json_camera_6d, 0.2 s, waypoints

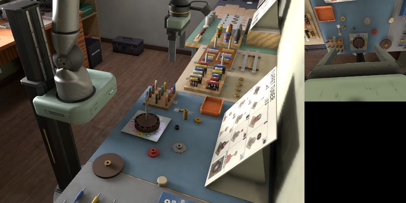R 86 -172 873, 1 82 57, -36 53 -77, 110. Base. Camera 703, -1 -82 -57
{"arm": {"position": [0.086, -0.172, 0.873], "rotation": [0.934, 0.195, -0.298, -0.356, 0.531, -0.769], "gripper": 0.110}, "base": [0.000, 0.000, 0.000]}

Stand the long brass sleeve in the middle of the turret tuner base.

{"arm": {"position": [0.086, -0.172, 0.873], "rotation": [0.934, 0.195, -0.298, -0.356, 0.532, -0.768], "gripper": 0.110}, "base": [-0.001, -0.020, 0.090]}
